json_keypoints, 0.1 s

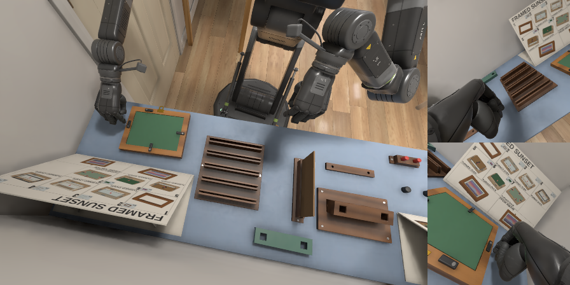R 543 -417 797, 20 5 -98, 95 21 21, 0, tips 21 44 80, 18 47 124, 6 44 74, -10 40 66, -22 39 60. L 408 93 951, 3 -15 -99, -99 -11 -1, 0, tips 21 -44 80, 17 -48 124, 6 -44 74, -10 -40 67, -23 -39 60. Base. Camera 735 -5 1446, -33 -12 -94, -35 94 1
{"right": {"points": [519.4, -422.9, 914.8, 533.9, -419.4, 795.4, 553.0, -415.1, 799.5], "thumb": [21.3, 43.7, 80.3], "index": [17.7, 47.5, 124.5], "middle": [6.3, 43.6, 74.1], "ring": [-10.3, 39.9, 66.0], "little": [-22.1, 39.1, 59.8]}, "left": {"points": [405.1, 110.1, 1070.1, 398.2, 91.5, 951.3, 418.1, 93.7, 951.5], "thumb": [21.0, -44.2, 80.5], "index": [17.2, -47.8, 124.2], "middle": [6.1, -43.5, 74.0], "ring": [-10.1, -39.9, 66.6], "little": [-22.6, -38.5, 60.1]}, "base": [0.0, 0.0, 0.000]}

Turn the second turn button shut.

{"right": {"points": [512.9, -415.7, 913.8, 527.4, -412.1, 794.3, 546.5, -407.8, 798.4], "thumb": [21.4, 43.8, 80.1], "index": [17.3, 47.6, 124.4], "middle": [6.3, 43.3, 74.2], "ring": [-10.3, 39.9, 66.7], "little": [-22.1, 39.1, 59.7]}, "left": {"points": [406.7, 78.3, 1059.6, 400.3, 55.3, 941.6, 420.1, 58.0, 941.7], "thumb": [21.6, -44.2, 80.6], "index": [17.0, -48.7, 124.7], "middle": [6.1, -43.5, 73.8], "ring": [-10.0, -40.0, 67.0], "little": [-22.5, -38.5, 60.1]}, "base": [0.0, 0.1, 0.000]}
